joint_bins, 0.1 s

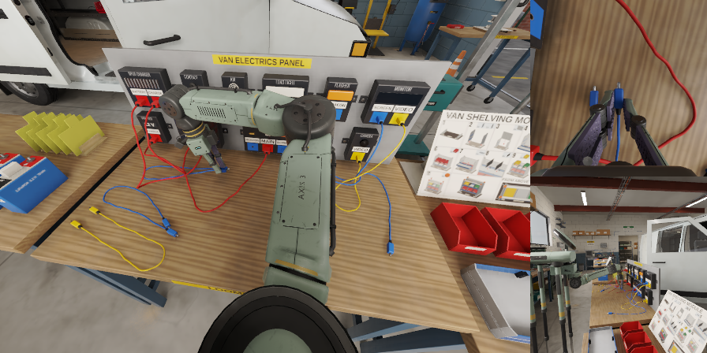R joints 10 108 -98 87 102 -97 155, 708 251 61, 4 -26 -97, -99 -16 0, 13. Torso joints 600. Base. Head 8 46. Camera 236 12 531, 69 10 -72, 15 -99 0

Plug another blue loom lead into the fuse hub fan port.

139 132 134 136 126 128 108 1 127 128 128 128 128 128
